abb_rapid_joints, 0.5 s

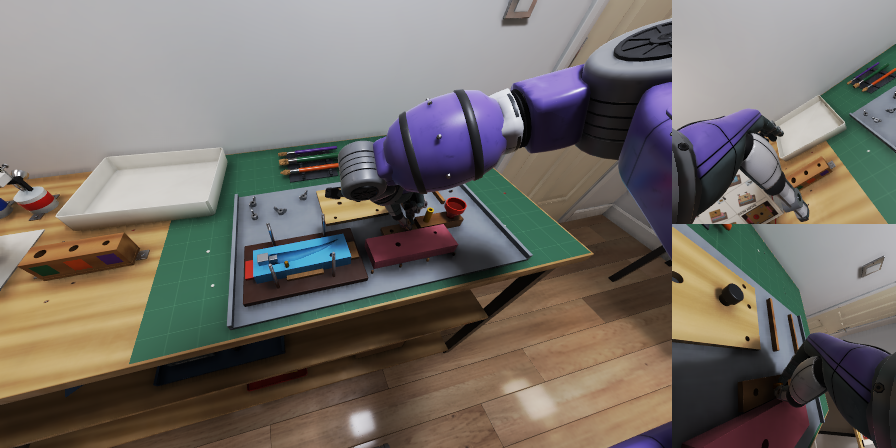R joints 130 36 -122 108 64 -102 108, 483 -263 35, -30 -36 -88, 71 -70 4, 0, tips 15 38 124, 16 56 125, 6 44 71, -10 40 63. L joints 142 76 -75 106 87 -92 30, 477 353 328, 0 0 -100, -100 0 0, 96, tips 15 12 123, 21 -106 124, 4 -106 125, -13 -107 122. Torso joints 388. Base. Head -14 48. Camera 176 -19 426, 65 -16 -74, -24 -97 0
T_ROB_R: MoveAbsJ [129.7,36.2,-122.2,107.6,64.1,-102.3,108.0], vmax, fine, tool0;
T_ROB_R: g_MoveTo 0.0;
T_ROB_R: Set_thumb [14.9,38.2,123.9];
T_ROB_R: Set_index [16.1,55.5,125.1];
T_ROB_R: Set_middle [6.1,43.6,71.0];
T_ROB_R: Set_ring [-10.0,40.4,62.7];
T_ROB_L: MoveAbsJ [142.2,75.6,-75.1,106.4,86.9,-92.0,30.3], vmax, fine, tool0;
T_ROB_L: g_MoveTo 96.0;
T_ROB_L: Set_thumb [15.1,12.0,123.1];
T_ROB_L: Set_index [21.1,-105.7,124.2];
T_ROB_L: Set_middle [4.0,-106.2,125.3];
T_ROB_L: Set_ring [-12.5,-106.9,121.5];
Set_torso [388.5];
Set_base [0.0,0.0,0.0];
Set_head [-14.0,48.0];

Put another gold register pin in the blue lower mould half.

T_ROB_R: MoveAbsJ [130.4,36.5,-121.9,108.0,64.5,-102.8,107.6], vmax, fine, tool0;
T_ROB_R: Set_thumb [15.9,42.2,122.9];
T_ROB_R: Set_index [17.1,51.5,124.1];
T_ROB_R: Set_middle [6.2,43.7,66.1];
T_ROB_R: Set_ring [-10.0,41.4,58.8];
